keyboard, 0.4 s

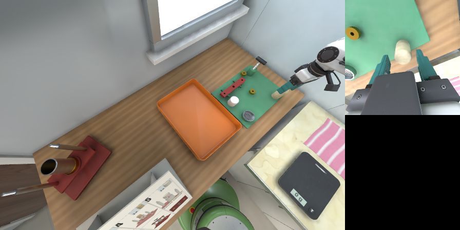R 567 484 327, 0 100 0, 95 0 31, 58. Base. Head -17 69. Camera 569, 0 93 36, 100 0 0

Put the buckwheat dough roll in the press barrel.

> f2
